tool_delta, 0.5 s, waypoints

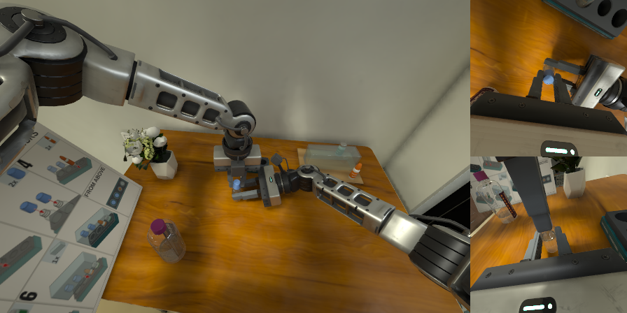R 4 469 326, -96 26 -4, -4 0 100, 26. L 4 426 327, -1 100 0, 100 1 5, 21. Base. Camera 507, 0 70 71, 100 0 0

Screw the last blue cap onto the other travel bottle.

R500499501500500500474 L501502501500500618479 B500500500
